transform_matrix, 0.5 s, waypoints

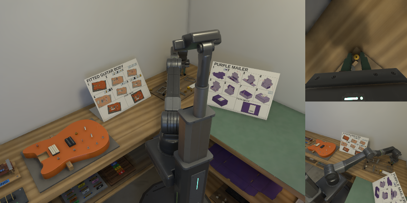R 749 -458 882, 19 -9 -98, -44 -90 0, 23. Base. Camera -783 451 1869, 75 -31 -59, -40 -91 -4
matrix: 0.881 -0.435 0.186 0.749 -0.425 -0.900 -0.094 -0.458 0.208 0.003 -0.978 0.882; gripper: 0.023
base: 0.000 0.000 0.000

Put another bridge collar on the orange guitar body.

matrix: 0.881 -0.435 0.186 0.748 -0.425 -0.900 -0.094 -0.458 0.208 0.003 -0.978 0.885; gripper: 0.000
